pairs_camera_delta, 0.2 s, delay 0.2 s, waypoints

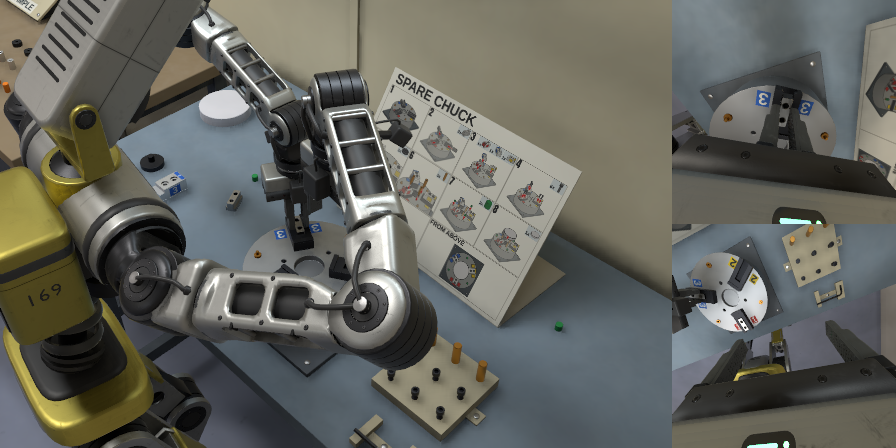R 4 4 1049, 1 73 68, 57 56 -61, 110. L -67 -7 1366, 1 74 68, 97 -17 18, 14. Base. Camera 1032, -1 -74 -68

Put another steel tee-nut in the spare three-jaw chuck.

R: position x=+0 y=+0 z=-1 | L: position x=-1 y=+0 z=+0 rotation rx=+0.0 ry=+0.2 rz=+0.2 grip=+12 | base forward=+0 left=+0 turn_left=+0.0
